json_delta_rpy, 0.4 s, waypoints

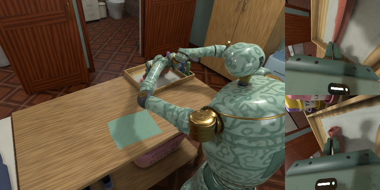R 748 -102 88, 64 0 -77, -77 0 -64, 7. L 743 88 89, 64 0 -76, -76 0 -64, 5. Base. Camera -143 691 795, 65 -41 -64, -54 -84 0

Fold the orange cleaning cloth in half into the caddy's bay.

{"right": {"position": {"x": -26.9, "y": -0.7, "z": -17.9}, "rotation": {"roll": 0.0, "pitch": 3.5, "yaw": 0.1}}, "left": {"position": {"x": -25.8, "y": 0.9, "z": -17.4}, "rotation": {"roll": 0.2, "pitch": 3.3, "yaw": 0.3}}}
